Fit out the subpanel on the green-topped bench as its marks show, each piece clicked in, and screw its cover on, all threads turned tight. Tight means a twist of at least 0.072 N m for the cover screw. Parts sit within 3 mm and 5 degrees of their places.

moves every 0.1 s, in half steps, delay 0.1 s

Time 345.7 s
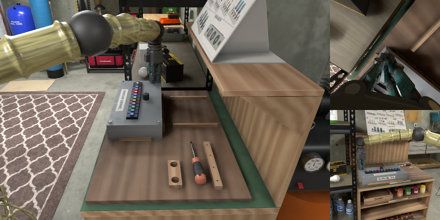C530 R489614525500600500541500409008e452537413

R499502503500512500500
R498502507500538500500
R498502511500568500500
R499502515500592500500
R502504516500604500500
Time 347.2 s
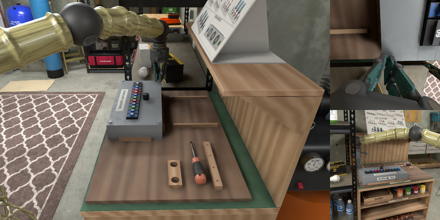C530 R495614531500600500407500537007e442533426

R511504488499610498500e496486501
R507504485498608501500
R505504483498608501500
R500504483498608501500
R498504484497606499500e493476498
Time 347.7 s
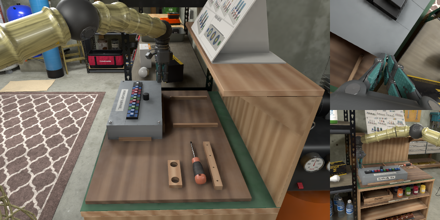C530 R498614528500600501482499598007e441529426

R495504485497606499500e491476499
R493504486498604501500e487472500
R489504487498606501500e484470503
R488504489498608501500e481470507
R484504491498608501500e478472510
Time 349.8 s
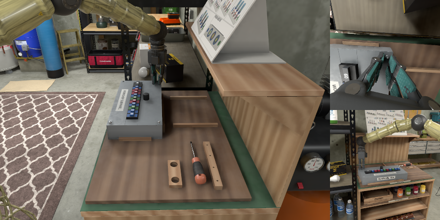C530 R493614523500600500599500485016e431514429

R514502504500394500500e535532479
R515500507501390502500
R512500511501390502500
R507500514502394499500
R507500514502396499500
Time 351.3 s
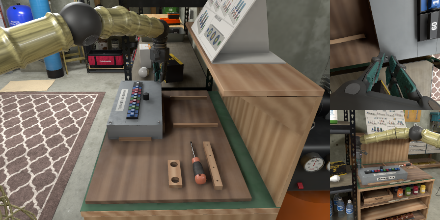C530 R495614531500600500406500534016e442533425

R485500499500392500500
R485500495500392500500
R485500493501392502500
R488500489500392500500e519506476
R492502488500392500500
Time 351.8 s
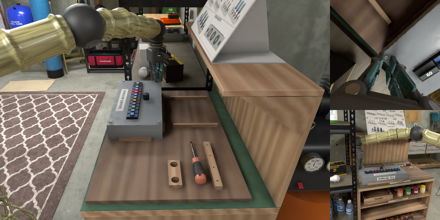C530 R491614530500600500422500438016e446534421

R493504486501392502500
R495504485501390502500e518510474
R497504486500396500500e517512477
R502504489500410500500e514512485
R503504490500432500483e512510485
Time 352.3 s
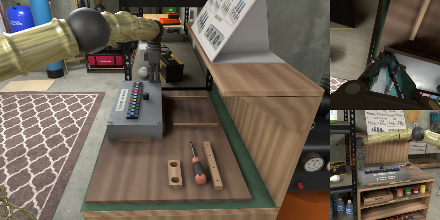C530 R489614526500600500510500401016e451536415

R501504496500464500500e506506494
R499504498500488500500
hold
R499502503501506502500
R498502505501532502500
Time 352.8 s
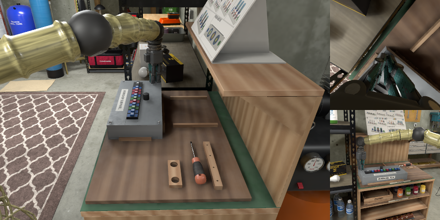C530 R489614525501600500541500409007e452536412

R497504510500560500500
R498504513498584501500
R501504515498602501500
R503504516500608500500
R507504514500610500500
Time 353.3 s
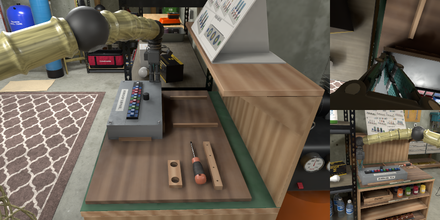C530 R489614528500600500484500401007e449534417

R510504511500610500500
R512504509497612499500e483502523
R515504505497614499500e486506520
R515504501500616500500e488498519
R516504497499616498500e488494513
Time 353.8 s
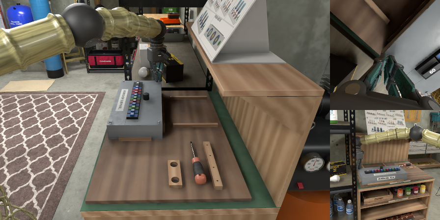C530 R492614531500600500408500462007e444534423

R514504493497614499500e490496508
R513504489498612501500e494496508
R511504488498610501500e492492507
R507504485498610501500e493488505
R505504483496610501500e492486503
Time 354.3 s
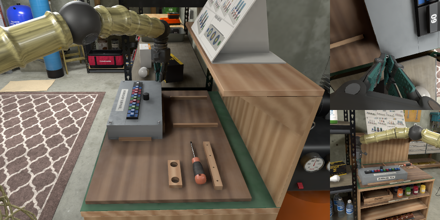C530 R497614531500600501420500560007e441532426

R502504480496610501500e494482500
R498504482496610501500e491478499
R493504481498610501500e492472501
R490504482498610501500e491470499
R488504483498610501500
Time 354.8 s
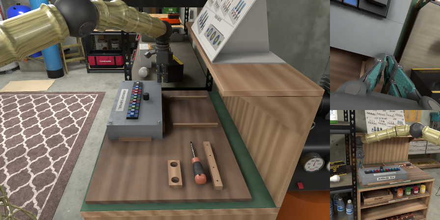C530 R498614527501600501509499600007e440526426

R485504486499610503500
R481504490499610503500
R480504492499610503500e479474512
R479504495499610503500e477476512
R480504498499608503500e474478516
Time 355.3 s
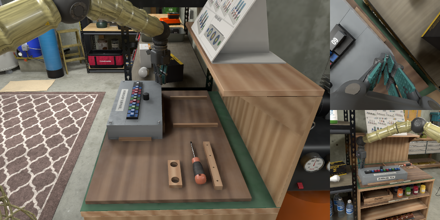C530 R496614523501600501589499545007e435518427

R482504502498594501500e475484519
R486504503500572500500e478486516
R492504503501540502500
R496504501501516502500
hold
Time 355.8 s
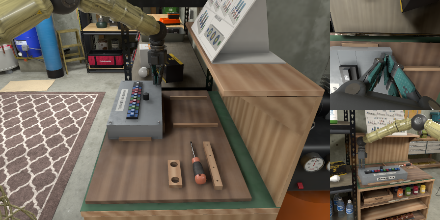C530 R492614523500600500597500474007e429513430

hold
R499504503500500500510
hold
hold
R500506500
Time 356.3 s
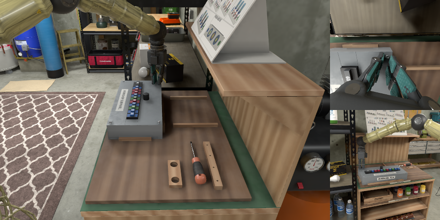C530 R492614523500600500596500473017e429513430

hold
hold
R500494500
R501480496498494501500
R500466483500470500500
R499462466500446500500
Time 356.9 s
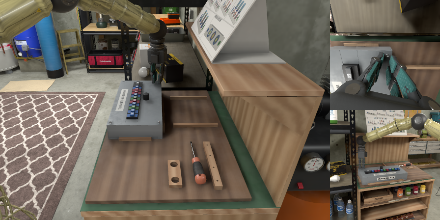C530 R492612522500600500597500478017e429512430

R500468451500424500500e526458442
R500480445501410502500e535464432
R501486442501404502500e538470429
R499492443500406500500e537478432
R499494443500404500500e537482430
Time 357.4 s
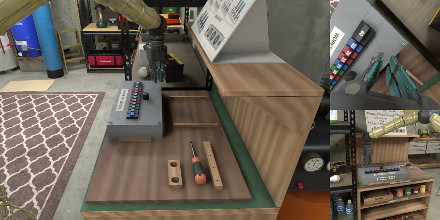C530 R492606508500600500586500552017e435501415

R499496443499404503504e538490429
R501498442499404503500e538494427
R501502442500404500500e538498427
R499500443500404500500e537502425
R499498443499406503500e535506426
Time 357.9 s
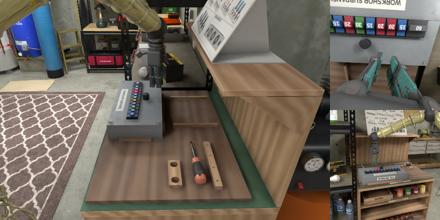C530 R492605493501600500513500599021e445498395

R500500441499404503500e535510424
R500500441500404500500e533512425
R499500443500404500500e529514426
R498498446500404500500e528516429
R499500443500404500500e527518427
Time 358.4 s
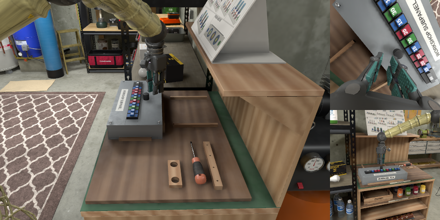C530 R492605477501600500430500572021e454500375

R501500442499404503500e523520428
R499500443499404503500e521524429
R497500444500404500500e519524429
R499500443500404500500e517522428
R499498443500406500500e514524431
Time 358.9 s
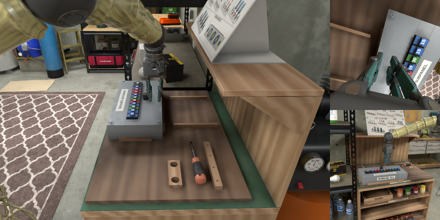C530 R492605461501600500401501489021e461506354

R499500443500406500500e512526432
R499502443501404502500e510528433
R499504443499402503500e509528435
R499506443500404500500e507530436
R500508445500406500500e503528437
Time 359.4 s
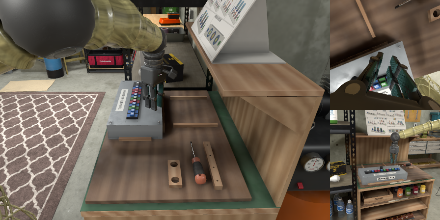C530 R492606445500600500447500415021e464513336

R498512446500410500500e503528442
R498518454500422500500e502526453
R499520466500440500500e502524465
R500520481498464501500
R498516494498486501500
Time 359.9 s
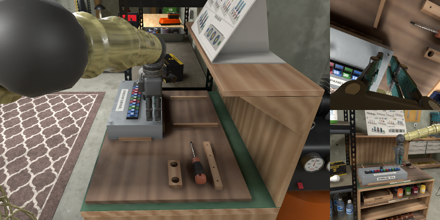C530 R492610433500600501514501401021e464520321

R498510501
R498504501500500500500
hold
hold
hold
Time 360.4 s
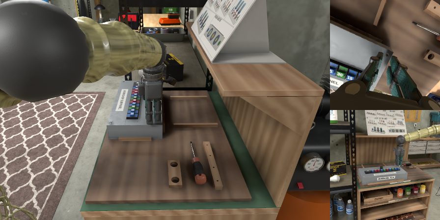C530 R492612433500600500517500401021e465521321

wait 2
R503502501
R503506503
R503510503
R501512502
R498510501
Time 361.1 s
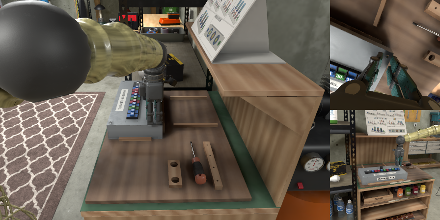C530 R493613433500600500517500401021e465522321

R498506501499500498478
hold
R498502501500500500500
hold
R499500503500504500500
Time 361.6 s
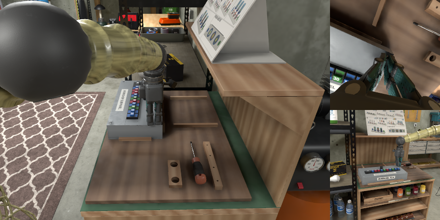C530 R493615433501600500517500401008e465522321

R499500504500526500500
R499500509500554500500e499494509
R500500513500580500500e499490515
R503500516500596500500e497480522
R507500514500604500500e495476523
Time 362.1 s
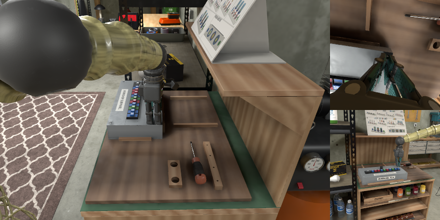C530 R493615434500600500480500402007e465520324

R509500514501608497500e495478523
R512500511499608498500e495476521
R513500508500608500500e494474524
R515500505499608498500e492472524
R515500501499610498500e490472520
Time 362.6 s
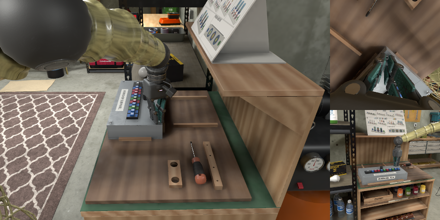C530 R495615438500600500407500463007e464514330

R515500499499610498500e490472520
R515500495499612498500e490472519
R514502491500612500500e488468519
R511502488498614501500e484464521
R508502487497614499500e483464519
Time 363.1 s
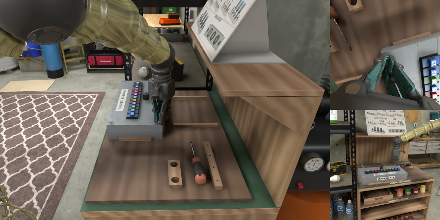C530 R500615437500600501421500561007e461506335

R505502485497614499500e481462519
R503502484498614501500e478458523
R498502484498614501500e475454526
R494502483498614501500e474454528
R490502484498614501500e473454531
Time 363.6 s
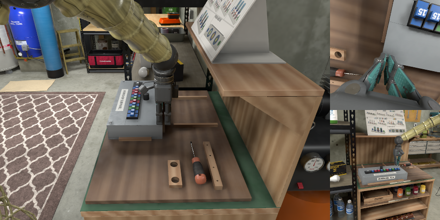C530 R501615433500600500515500599007e456496340

R489502487498614501500e469452539
R486502490498616501500e465450546
R485502493498618501500e462450554
R482502496498620501500e457450564
R483502500498620501500e453452572
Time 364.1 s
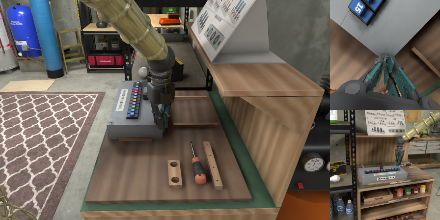C530 R498615430500600501594500534007e447483351

R484502502498606501500e448454586
R489502504498584501500e441458602
R492502503498552501500e451472583
R498500501499524498500e475486543
hold
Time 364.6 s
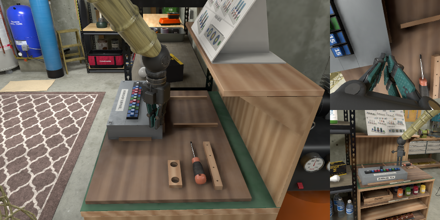C530 R495615430500600501587500452007e434472372

hold
R502500499500498500510
R502500499498498501508
hold
R500502500499500498500
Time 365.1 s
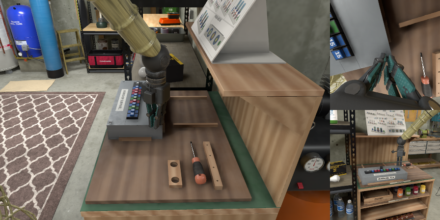C530 R495615430500600500586500449007e433471373

hold
hold
R500502500
R502500499500482500500e499502504
R504498499500454500500
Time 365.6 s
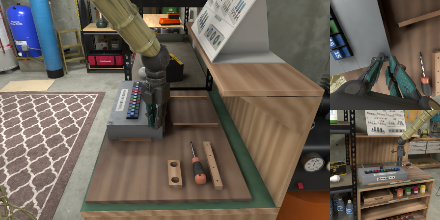C530 R495614430501600500586500449016e432471374

R508498499500424500500
R515498499498398501500
R517500500498384501500
R517500507500382500500e550542427
R512500511501380502500e550548427
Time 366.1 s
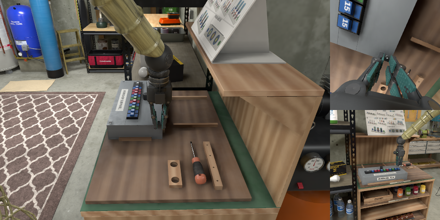C530 R498614429500600499598500521016e439475364

R512498511501380502500e546550437
R509500514500380500500e542550445
R506500517502382499500e536548453
R502500518500382500500e533548461
R500500517500386500500e530548466
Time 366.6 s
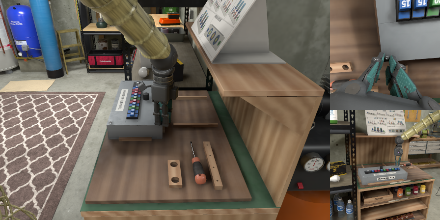C530 R501614433500600500524500597016e451488347

R495500517501386502500e527544469
R491500516501386502500e524542472
R488500515500386500500e521540476
R486500514500386500500e519538476
R484500510500386500500e517536475
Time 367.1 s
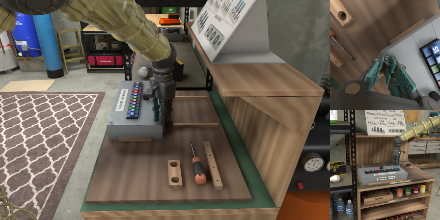C530 R500614437500600500426501568016e458500339

R482500504500386500500e514534474
R484500502501388502500e511530473
R482500498501388502500e512532474
R483500495500390500500e510528473
R485502493500392500500e508526474
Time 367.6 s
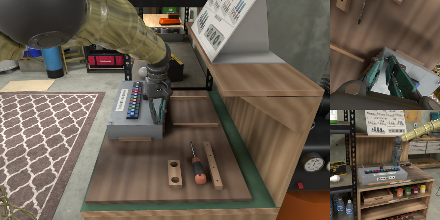C530 R496614438500600500405500469016e462509333

R488502491500392500500e507528472
R492502488500394500500e507528472
R493502487501394502500e507528472
R495504487501404502500e506526475
R499504490500420500500e504520482
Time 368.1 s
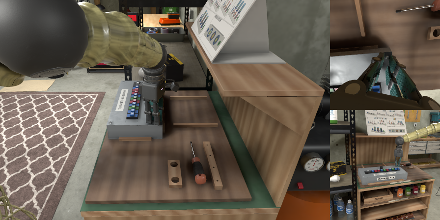C530 R493614435500600500475500403016e464516325

R500504494500446500484e502514489
R497502497498474501500
hold
R499502503500500500500
R499502504500516500500
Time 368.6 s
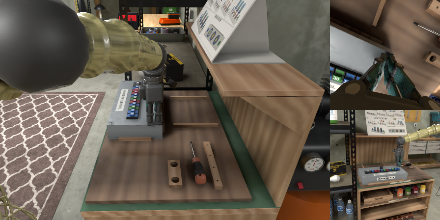C530 R493615433500600500517500401008e464519322

R498502507500542500500
R500502511500568500500e499488515
R501502515500590500500e498486520
R503502516500602500500e497478527
R507502514500608500500e495476527
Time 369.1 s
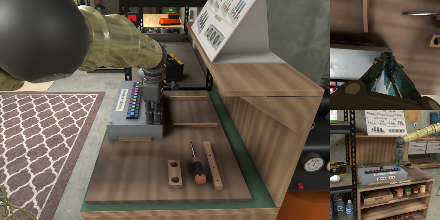C530 R493615435501600500472500404007e464516326

R509502514500608500500e493474528
R512502509500608500500e490472527
R513502508499610498500e490472527
R514502504499612498500e490472527
R515502501499614498500e489468527
